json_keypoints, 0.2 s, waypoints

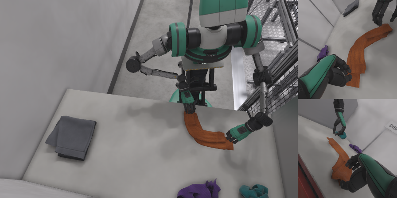R 320 -123 894, 36 9 -93, 91 19 37, 48, tips 15 15 124, 21 78 126, 4 78 126, -12 79 122, -27 81 109. L 532 80 919, -1 0 -100, -31 95 1, 3, tips 15 -38 124, 21 -56 125, 4 -56 125, -13 -57 122, -28 -59 109. Base. Camera 818 -356 1950, -49 -4 -87, 5 100 -8
{"right": {"points": [277.1, -134.0, 1005.2, 289.1, -129.9, 881.0, 351.3, -116.6, 906.3], "thumb": [14.9, 14.8, 124.3], "index": [20.9, 78.4, 125.6], "middle": [4.4, 78.2, 125.6], "ring": [-12.2, 78.9, 121.6], "little": [-27.2, 81.3, 109.4]}, "left": {"points": [533.9, 79.9, 1039.1, 528.8, 91.5, 919.2, 536.1, 69.3, 919.0], "thumb": [14.7, -37.7, 124.1], "index": [20.8, -55.6, 125.2], "middle": [4.0, -56.4, 124.8], "ring": [-12.8, -56.6, 121.6], "little": [-28.1, -58.7, 109.4]}, "base": [0.0, 0.0, 0.000]}

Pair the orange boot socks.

{"right": {"points": [300.1, -127.7, 1008.9, 298.9, -126.5, 883.3, 368.6, -114.1, 904.5], "thumb": [15.0, 12.6, 125.0], "index": [20.9, 81.7, 125.6], "middle": [4.4, 81.5, 125.6], "ring": [-12.2, 82.1, 121.6], "little": [-27.2, 83.5, 109.4]}, "left": {"points": [534.2, 80.0, 1038.9, 529.2, 91.6, 919.0, 536.4, 69.5, 918.8], "thumb": [14.8, -37.6, 124.1], "index": [20.8, -55.2, 125.5], "middle": [4.0, -56.5, 124.8], "little": [-28.0, -58.5, 109.4]}, "base": [0.0, 0.2, 0.000]}
